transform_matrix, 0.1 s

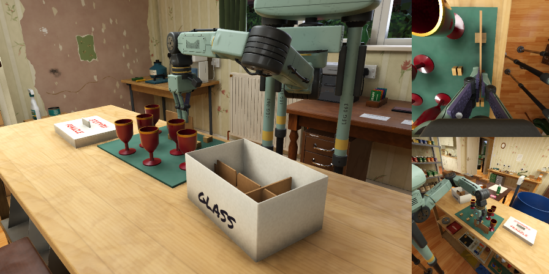R 397 -363 930, 0 0 -100, -94 35 0, 2. Base. Camera 1253 134 1208, -85 -41 -34, -43 90 -3
matrix: -0.347 -0.938 0.002 0.397 -0.938 0.347 0.001 -0.363 -0.001 -0.001 -1.000 0.930; gripper: 0.002
base: 0.000 0.000 0.000

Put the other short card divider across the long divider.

matrix: -0.347 -0.938 0.002 0.397 -0.938 0.347 0.000 -0.363 -0.001 -0.002 -1.000 0.938; gripper: 0.000
